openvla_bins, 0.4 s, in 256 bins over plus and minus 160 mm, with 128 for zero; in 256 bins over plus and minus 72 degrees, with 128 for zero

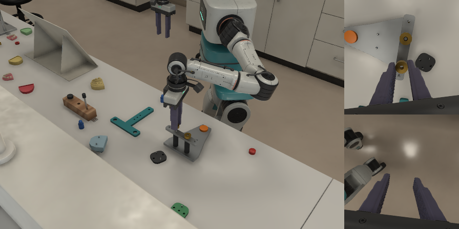R -47 -428 1811, -1 78 62, -75 -42 51, 49. L 15 35 1289, -1 78 63, -38 58 -72, 25. Base. Camera 966, 1 -78 -62

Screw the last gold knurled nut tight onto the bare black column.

128 128 128 128 128 128 98 129 130 130 127 128 128 0 128 128 128
